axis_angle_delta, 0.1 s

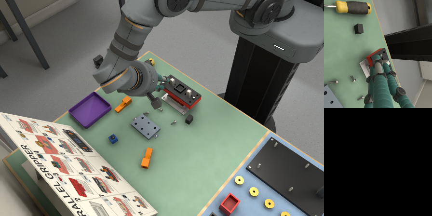R 417 -141 92, -66 -11 -75, -67 -39 64, 19. Base. Camera 840 297 809, -40 -42 -82, -69 72 -3

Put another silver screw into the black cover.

position: 0.6 1.1 0.3; rotation: 0.48 0.03 0.88 17.1
base: 0.0 0.0 0.0
